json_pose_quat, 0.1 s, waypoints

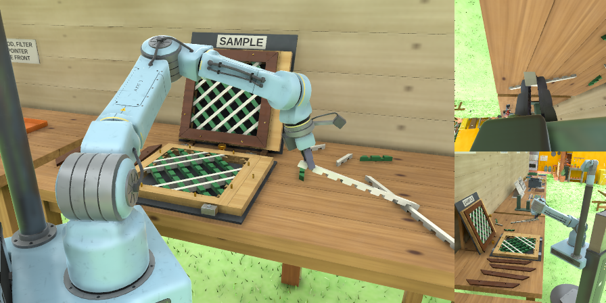R 557 14 162, 32 -12 -94, 36 93 0, 11. Base. Camera -24 -606 524, 45 81 -37, 87 -49 0
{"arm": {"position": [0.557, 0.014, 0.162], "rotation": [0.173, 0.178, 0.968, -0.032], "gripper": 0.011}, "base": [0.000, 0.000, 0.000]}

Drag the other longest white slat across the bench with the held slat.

{"arm": {"position": [0.520, 0.020, 0.163], "rotation": [0.178, 0.175, 0.968, -0.031], "gripper": 0.000}}
